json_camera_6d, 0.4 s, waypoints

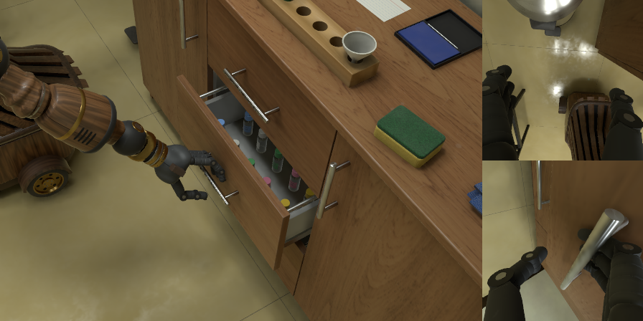R -76 56 1373, 71 44 54, 57 -82 -7, 44, tips 0 -30 145, 23 29 146, 0 31 147, -23 30 147. L -409 -733 1742, -4 61 79, 52 69 -50, 126, tips 0 76 145, 23 -74 147, 0 -74 147, -23 -74 147. Camera 1186, 4 -61 -79
{"right": {"position": [-0.076, 0.056, 1.373], "rotation": [-0.414, -0.358, 0.837, 0.567, -0.821, -0.071], "gripper": 0.044, "thumb": [0.000, -0.030, 0.145], "index": [0.023, 0.029, 0.146], "middle": [0.000, 0.031, 0.147], "ring": [-0.023, 0.030, 0.147]}, "left": {"position": [-0.409, -0.733, 1.742], "rotation": [0.852, -0.395, 0.344, 0.522, 0.690, -0.501], "gripper": 0.126, "thumb": [0.000, 0.076, 0.145], "index": [0.023, -0.074, 0.147], "middle": [0.000, -0.074, 0.147], "ring": [-0.023, -0.074, 0.147]}}

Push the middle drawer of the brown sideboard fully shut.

{"right": {"position": [-0.025, 0.030, 1.392], "rotation": [-0.417, -0.384, 0.824, 0.588, -0.805, -0.077], "gripper": 0.046, "thumb": [0.000, -0.030, 0.145], "index": [0.023, 0.039, 0.148], "middle": [0.000, 0.033, 0.147], "ring": [-0.023, 0.029, 0.147]}, "left": {"position": [-0.409, -0.733, 1.743], "rotation": [0.852, -0.395, 0.344, 0.522, 0.690, -0.501], "gripper": 0.126, "thumb": [0.000, 0.076, 0.145], "index": [0.023, -0.074, 0.147], "middle": [0.000, -0.074, 0.147], "ring": [-0.023, -0.074, 0.147]}}
